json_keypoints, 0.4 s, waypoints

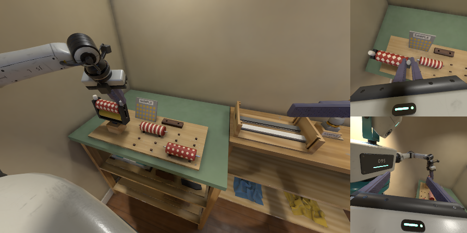R 353 -70 371, -44 90 -7, 89 44 8, 128. L 436 509 209, 40 27 -87, 57 -82 1, 16. Camera 142 44 510, 67 42 -62, 53 -85 0
{"right": {"points": [405.4, -177.2, 378.7, 286.9, -102.3, 364.4, 419.0, -36.9, 376.7]}, "left": {"points": [388.1, 476.5, 313.9, 446.6, 494.5, 209.1, 426.0, 524.0, 208.9]}}

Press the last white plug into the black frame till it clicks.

{"right": {"points": [406.6, -175.1, 378.4, 288.0, -100.2, 364.1, 420.2, -34.8, 376.1]}, "left": {"points": [388.5, 479.6, 293.5, 440.4, 503.6, 187.6, 428.7, 520.4, 187.6]}}
